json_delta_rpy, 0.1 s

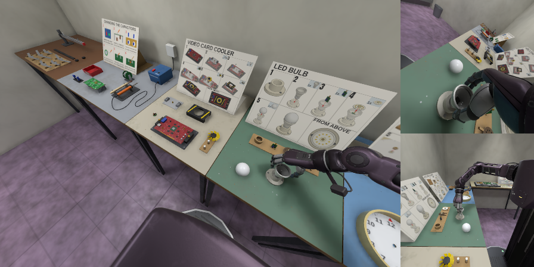R 433 -118 78, -1 -1 -100, 9 100 -1, 56, tips 13 5 105, 20 74 105, 5 73 105, -9 33 55, -18 33 50. Base. Camera 113 36 550, 50 32 -80, 54 -84 0

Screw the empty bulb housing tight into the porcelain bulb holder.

{"arm": {"position": {"x": -0.1, "y": 0.3, "z": 0.3}, "rotation": {"roll": 0.1, "pitch": -0.1, "yaw": 11.6}, "grip": 0.69}}
